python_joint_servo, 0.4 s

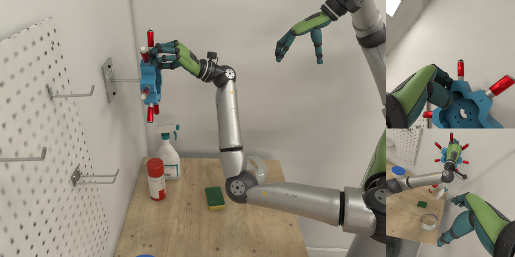R joints 140 21 -75 85 109 -98 49, 391 0 579, 0 0 -100, 91 42 0, 96, tips 15 -12 123, 21 106 124, 4 106 125, -13 107 122, -28 104 102. L joints 79 15 -35 80 -48 -74 60, 721 284 592, 78 59 -20, 0 -31 -95, 16, tips 14 -25 124, 21 -54 125, 5 -58 125, -12 -69 121, -28 -60 110. Camera 131 860 888, 51 -66 -55, -79 -61 -1
right.servo_j([2.436, 0.371, -1.310, 1.483, 1.895, -1.702, 0.860])
right.gripper.move(0.096)
right.move_thumb(0.015, -0.012, 0.123)
right.move_index(0.021, 0.106, 0.124)
right.move_middle(0.004, 0.106, 0.125)
right.move_ring(-0.013, 0.107, 0.122)
right.move_little(-0.028, 0.104, 0.102)
left.servo_j([1.381, 0.257, -0.604, 1.388, -0.834, -1.299, 1.050])
left.gripper.move(0.016)
left.move_thumb(0.014, -0.025, 0.124)
left.move_index(0.021, -0.054, 0.125)
left.move_middle(0.005, -0.058, 0.125)
left.move_ring(-0.012, -0.069, 0.121)
left.move_little(-0.028, -0.060, 0.110)

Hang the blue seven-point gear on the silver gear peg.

left.servo_j([1.394, 0.264, -0.597, 1.314, -0.838, -1.235, 1.097])
left.gripper.move(0.001)
left.move_thumb(0.013, -0.060, 0.111)
left.move_index(0.020, -0.042, 0.120)
left.move_middle(0.005, -0.053, 0.123)
left.move_ring(-0.012, -0.065, 0.120)
left.move_little(-0.026, -0.056, 0.109)
